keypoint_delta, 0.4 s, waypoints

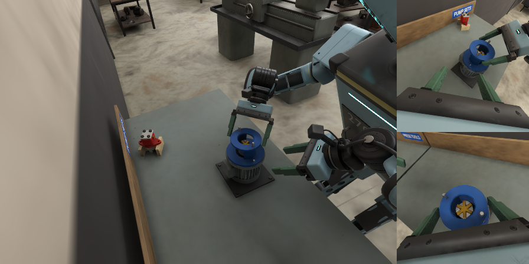R 105 521 499, -35 69 -63, -87 0 48, 110. L 178 469 355, -62 64 45, 59 -1 81, 70. Base. Camera 715, -8 69 72, 99 11 0

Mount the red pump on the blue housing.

R503455533486498498494498510 L505457509480502486497501475 B500500500
